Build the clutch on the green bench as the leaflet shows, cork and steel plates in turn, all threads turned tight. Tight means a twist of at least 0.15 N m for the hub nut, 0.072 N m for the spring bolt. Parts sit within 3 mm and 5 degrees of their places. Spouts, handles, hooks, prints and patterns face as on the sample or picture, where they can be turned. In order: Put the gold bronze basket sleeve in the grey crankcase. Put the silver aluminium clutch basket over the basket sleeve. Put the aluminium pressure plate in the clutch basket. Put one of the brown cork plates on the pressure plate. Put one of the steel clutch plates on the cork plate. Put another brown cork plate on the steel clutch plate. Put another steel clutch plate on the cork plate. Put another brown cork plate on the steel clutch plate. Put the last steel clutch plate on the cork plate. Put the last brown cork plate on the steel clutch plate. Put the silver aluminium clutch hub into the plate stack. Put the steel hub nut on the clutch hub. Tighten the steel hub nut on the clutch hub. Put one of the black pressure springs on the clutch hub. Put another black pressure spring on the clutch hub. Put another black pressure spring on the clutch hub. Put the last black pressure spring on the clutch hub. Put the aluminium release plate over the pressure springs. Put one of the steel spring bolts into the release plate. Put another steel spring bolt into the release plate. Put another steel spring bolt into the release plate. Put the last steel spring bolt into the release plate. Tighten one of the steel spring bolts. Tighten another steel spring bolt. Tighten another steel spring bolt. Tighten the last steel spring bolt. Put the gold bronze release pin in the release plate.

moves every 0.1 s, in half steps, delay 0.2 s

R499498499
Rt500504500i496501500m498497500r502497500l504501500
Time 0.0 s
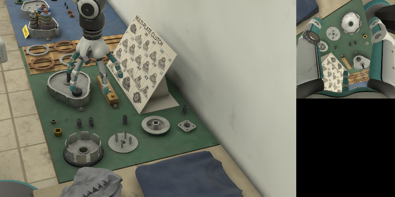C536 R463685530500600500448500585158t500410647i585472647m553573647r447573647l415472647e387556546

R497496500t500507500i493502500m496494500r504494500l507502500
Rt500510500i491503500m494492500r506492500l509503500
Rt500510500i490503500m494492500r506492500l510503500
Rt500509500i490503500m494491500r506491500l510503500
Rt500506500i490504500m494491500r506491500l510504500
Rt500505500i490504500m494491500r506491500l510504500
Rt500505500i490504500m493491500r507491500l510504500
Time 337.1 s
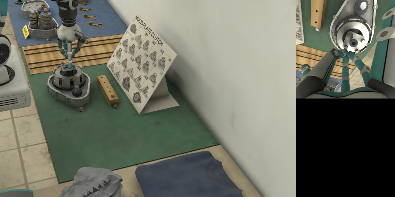C536 R427725632500600500400500509004t500496647i612464630m507509647r492511647l389464630e394587570

R499506499503404500500r504495500
R500504497501416499500r505494501
R499500496500432500500t500505497m494493495r505495497l499500499
R497498497500462500500t500504498i498501501m494494497r504497496l501500500
R500498497500488500500i498501502l501500501
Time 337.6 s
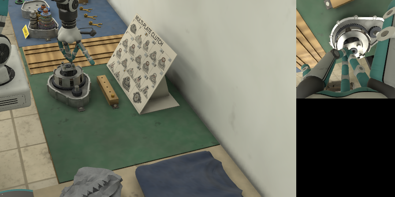C536 R427727632500600500427501432000t500494648i612463630m506505651r493506650l389464630e395588571

R500498497500498500500i498501502
Rt500505497l499500499
Ri499500500l500501500
Rt500504497i499500501l501501501
R499500499i498500501l503501503
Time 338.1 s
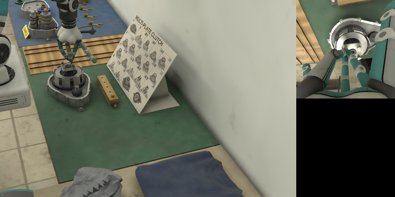C536 R427727632500600500435500424000t500495647i609465633m506505651r493507648l390464632e395588571

R499508499l504501503
R500516497500506500500i499500500l503501502
R500514497500530500500i497501502l501500500
R499512499500558500500t500504498i495502503m495496497
R499512499500582500500
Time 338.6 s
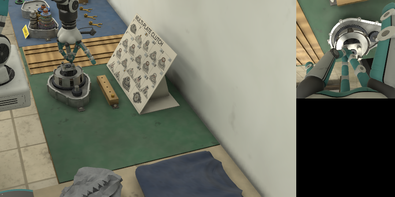C536 R427728632500600500432500427000t500494647i606465635m505504650r493506648l397467638e395589572

R499512499501598501500t500503497m495497497
R500512497501606501500
R500512497500608500500i500500501m495498498
R501510499500606500500
R501510499500606500500t500503498m496499498
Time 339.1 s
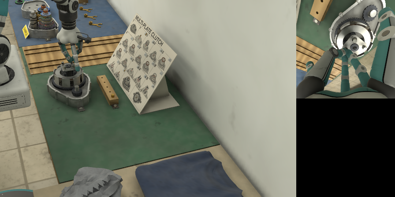C536 R426728632500600500400500500000t500493646i601467638m505503649r493506647l398467638e395589572

R501510496501606501500r504498498
R500510497501606501500
R500508497500606500500m496500499
R500508497500606500500t500508496i501500499m493496497r506495496
R500508497500608500500t500507497i503499498r505496497l494498495
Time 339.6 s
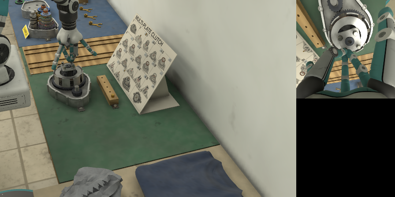C536 R426729632500600501443499582000t500493646i602467638m506504649r493506647l398467638e395589573

R500508497500608500500i504499497
R500508497500606500500t500507498m492494496l494498495
R500508497500606500500i502499498
R499508496501606501500l495499496
R499510496501606501500m491493495
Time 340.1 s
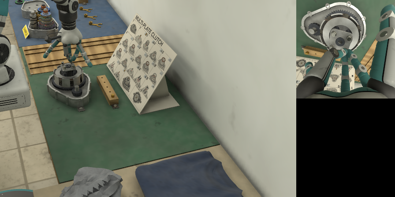C536 R427729632500600500537500593000t500495646i605466636m507504650r494506647l395466636e395589573

R500510497500606500500t500506497i501500499m491492494
R500510497499608501500
R499510496501608501500
R500510494501606501500t500506497m490491494l499499499
R499510496500606500500
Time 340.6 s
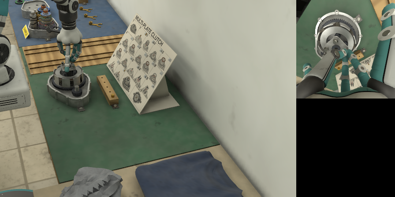C536 R427729632500600500598500521000t500496647i606466635m506505651r493507648l392465634e395589573

R497510494499606501500
R497510494499606501500
R497510494500606503500t500507497m491491494r505496497
R496510496501608501500
R496510496500608500500m491490494
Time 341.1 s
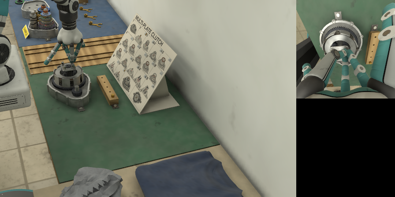C536 R427729632500600500573500432000t500496647i606466634m506505651r494507648l391464633e395589573

R496510496499606501500
R496510496500596503500
R496510496501582501500t500505497r504494496
R496510496500554500500
R496510496499524501500
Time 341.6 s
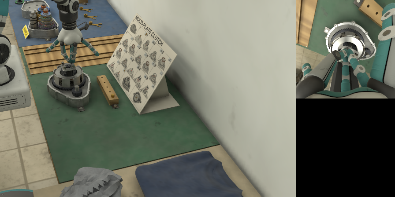C536 R427729632500600501489501401000t500497647i606466634m507505651r494508648l391464633e395589573

hold
hold
R494500497500500500500
R494490497500494500500
R497490497500470500500t500507496m491493495
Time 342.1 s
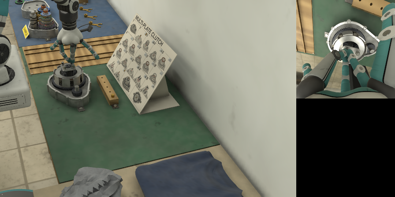C536 R427728632500600500472500404000t500497647i606466634m507505651r494507648l391464633e395589573

R499494496500442500500t500504497i501499499m493494496r504496497l499500499
R500498497500418500500t500505497m493493496r505495497
R500498497500402500500t500506496m492493495r505495496
R500498497500396500500t500508495i500500501m491491494r506493495l499500499
R500498497500396500500t500509495i499501502l499500499
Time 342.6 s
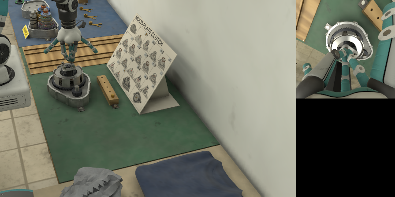C536 R426727632500600500520500402000t500496647i607465634m506505651r494507648l392465634e395588571

R499500499500396500500t500509494i495502504m490490493r507493494l501500501
R499500499500394500500t500503498m494495497r504497498l503501503
R500498497500394500500t500502498i498500501r503497498l501500501
R500498497500394500500i498501501
R500498497500394500500i498501501m494496497l499500499
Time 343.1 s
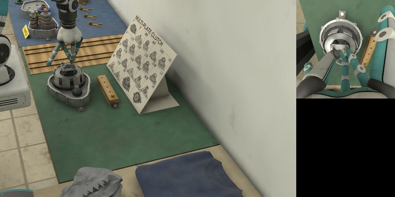C536 R426727632500600500592500461000t500496647i603467637m507505651r494507648l395466636e395588572

R499498499500396500500m494496497r504497497l499500499
R499498499500396500500
R499500499500394500500l501500500
R500500497500394500500t500503498m495497497l502500501
R500498497501396499500l503501502
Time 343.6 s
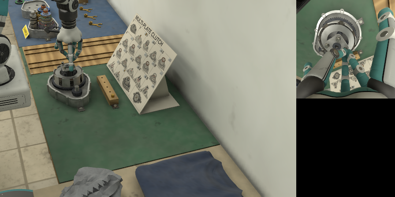C536 R426727632500600500584500555000t500495647i601467638m506504650r493507647l394466635e395588571

R499498496501396499500l503501502
R497498497500394500500m495498498
R499498499499394499500m495499498
R500498497499394499500t500503498m495499498
R500498497500396500500
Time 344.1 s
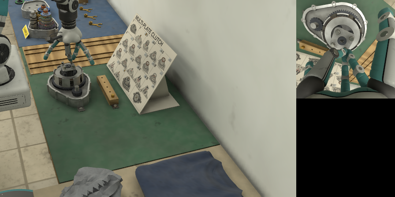C536 R426727632500600501502499600000t500494647i601468638m506504650r493506647l398467638e395588571

R500498497500396500500t500502497r504498498
R499498499500394500500
R499498499500394500500m496500498
R500498497501396499500m496500498
R500498497501396499500m496501498
